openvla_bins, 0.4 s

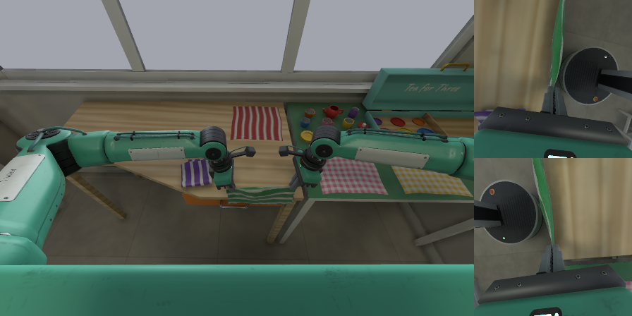R 194 95 654, -19 66 73, -3 -74 67, 3. L -17 100 649, 22 66 71, -2 73 -68, 2. Base. Head 0 52. Camera 1395, 0 -61 -79

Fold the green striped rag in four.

128 113 144 109 128 129 10 128 114 144 110 128 128 0 128 128 128 128 128
